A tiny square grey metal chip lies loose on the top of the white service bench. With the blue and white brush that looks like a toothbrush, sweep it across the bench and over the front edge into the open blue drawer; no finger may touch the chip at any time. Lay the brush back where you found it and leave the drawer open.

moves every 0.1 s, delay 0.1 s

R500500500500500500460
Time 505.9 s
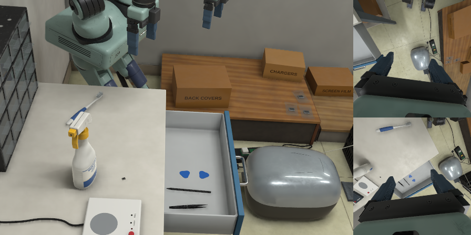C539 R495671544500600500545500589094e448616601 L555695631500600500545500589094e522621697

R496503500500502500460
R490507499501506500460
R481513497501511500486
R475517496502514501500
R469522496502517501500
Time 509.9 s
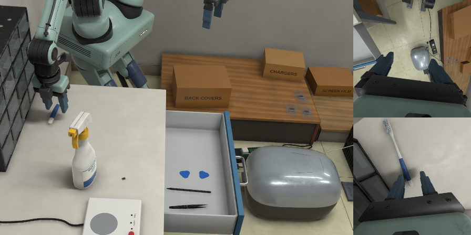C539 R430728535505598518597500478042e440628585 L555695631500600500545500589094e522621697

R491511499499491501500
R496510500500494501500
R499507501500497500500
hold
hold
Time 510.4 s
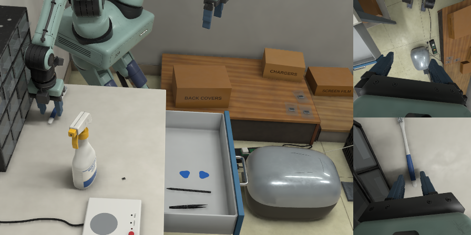C539 R427732535502598518599500489042e439630583 L555695631500600500545500589094e522621697

R500500500
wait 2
R500503500
R500505500
R500507500
R500507500
R500507500
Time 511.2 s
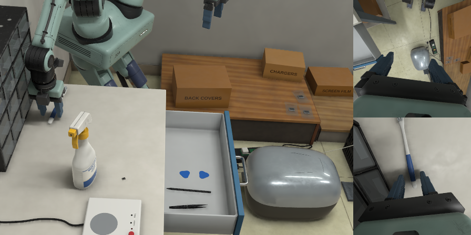C539 R427733535502598518599500489042e439630582 L555695631500600500545500589094e522621697

R500507500
R500507500
R500507500
R500506500
R500500500
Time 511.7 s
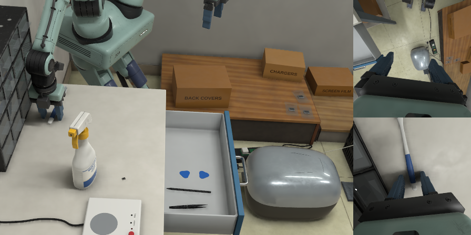C539 R427736535502598518599500489042e440632581 L555695631500600500545500589094e522621697

hold
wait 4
R500500500500500500460
R500500500500500500460
R500500500500500500460
hold
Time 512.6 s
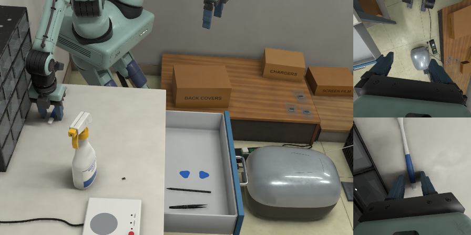C539 R427736535502598518599500489042e440632581 L555695631500600500545500589094e522621697

hold
R500500500500500500463
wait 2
R500499500499499500500
R504495499497497500500
R509489498495495499500
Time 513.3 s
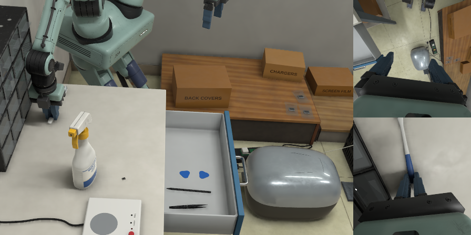C539 R427736535502598518599500490014e440631582 L555695631500600500545500589094e522621697

R516482496492492498500
R523477493489490497500
R532472488486489497500
R539469483483489496500
R543468477482490495500
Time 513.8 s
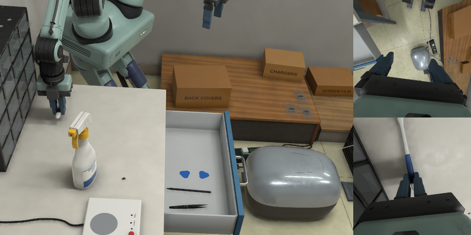C539 R436726532504600502600496504014e440622592 L555695631500600500545500589094e522621697

R545469473481491494500
R544470468480493494500
R544471464479494493500
R541473459478496493500
R538474457478498494500
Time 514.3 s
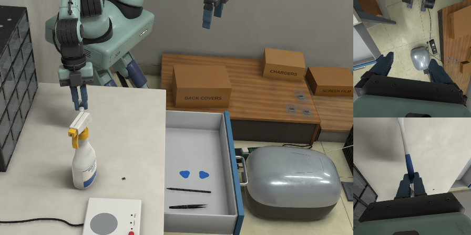C539 R455714520514596475598491518014e441618598 L555695631500600500545500589094e522621697

R534476455478499495500
R531477455478500495500
R527480456478501495500
R523482457478502495500
R519484458478503496500
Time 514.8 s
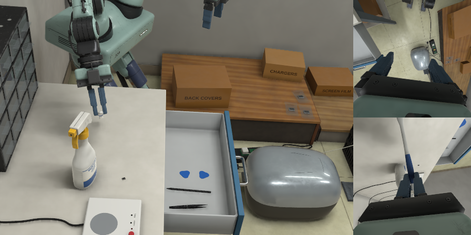C539 R471702498523578442597489523014e444620595 L555695631500600500545500589094e522621697

R516486461478504496500
R513487465478505497500
R510489469478506497500
R509492473478506498500
R507494477478506499500
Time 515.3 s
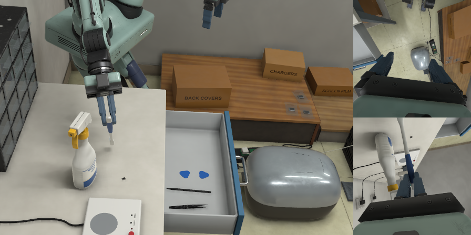C539 R478696483522556420597490520014e447623590 L555695631500600500545500589094e522621697

R506496483479506500500
R505497488479507500500
R505498494479508500500
R505500498479508501500
R505503504479508501500
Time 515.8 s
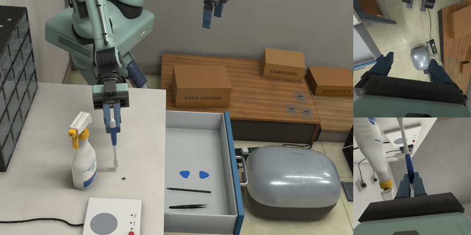C539 R481694475514526404599495513014e452630584 L555695631500600500545500589094e522621697

R504504508480508502500
R504504511482507502500
R503504511486506502500
R502503510490504501500
R501502507493503501500
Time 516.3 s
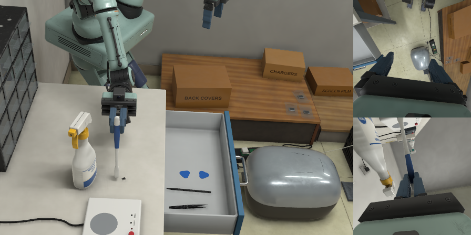C539 R483696478502497400600499502014e460639578 L555695631500600500545500589094e522621697

R501501504
hold
hold
hold
R499504500
R499507500
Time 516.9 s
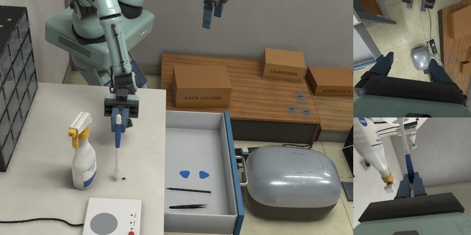C539 R483697480499491400600500499014e462641577 L555695631500600500545500589094e522621697

R501508500
R506504500
R512502500
R517501500
R520501500
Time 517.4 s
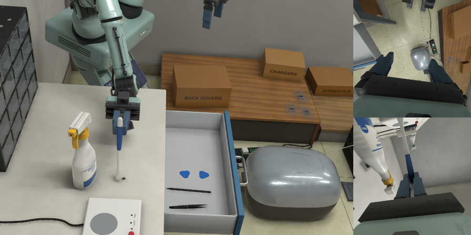C539 R485699480499491400600500499014e463643576 L555695631500600500545500589094e522621697

R523500500
R527500500
R529500499
R530500499
R531500500
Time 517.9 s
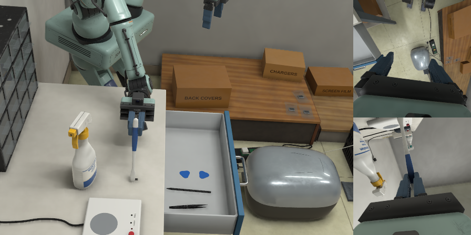C539 R497699480499491400600500499014e469647576 L555695631500600500545500589094e522621697

R530500500
R530500500
R528500499
R526500500
R522500500
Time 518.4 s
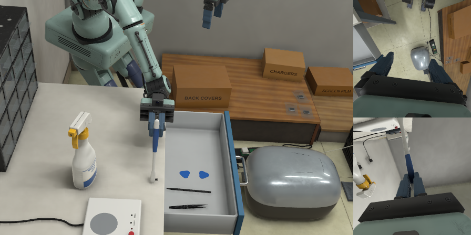C539 R509699480499491400600500499014e474650576 L555695631500600500545500589094e522621697

R519499500
R514494500
R509489500
R504490500
hold
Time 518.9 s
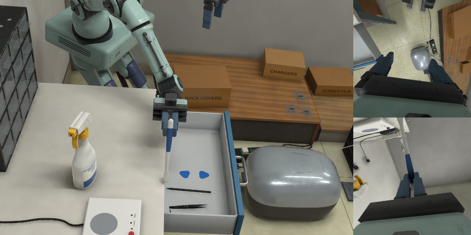C539 R518697480499491400600500499014e478652577 L555695631500600500545500589094e522621697

hold
hold
hold
R497498497502499498500
R494497494505497496500
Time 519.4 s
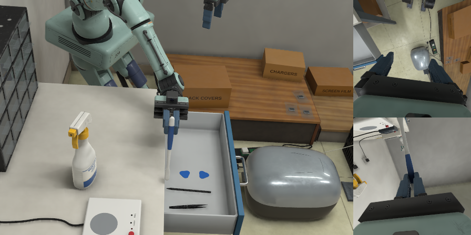C539 R518696480499491400600500499014e478651577 L555695631500600500545500589094e522621697

R488495491509496494500
R485495492513495493500
R480494494515494492500
R477495498517493492500
R472497503519493493500
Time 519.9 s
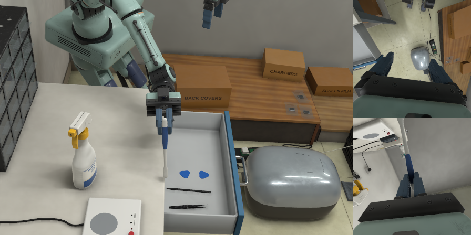C539 R512694477507508401599489506014e467641579 L555695631500600500545500589094e522621697

R470498509520494493500
R468499515520494494500
R467501519520494495500
R465504524520494496500
R464506527521494497500
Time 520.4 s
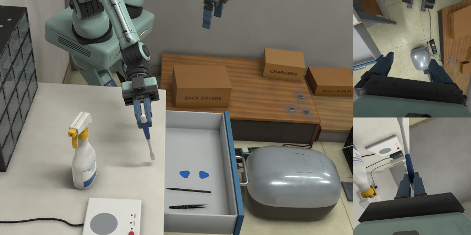C539 R499693482518534408597478510014e455629586 L555695631500600500545500589094e522621697

R463508531521495497500
R462509534521495498500
R461512536522496499500
R461514537522497501500
R461517537522497502500
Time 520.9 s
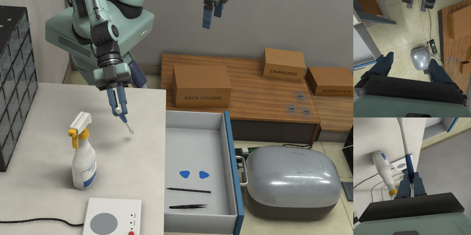C539 R482697496526561425595471510014e444619597 L555695631500600500545500589094e522621697

R461519538522498502500
R461521537522499503500
R462522536522500503500
R463524534521501504500
R464526532521502504500
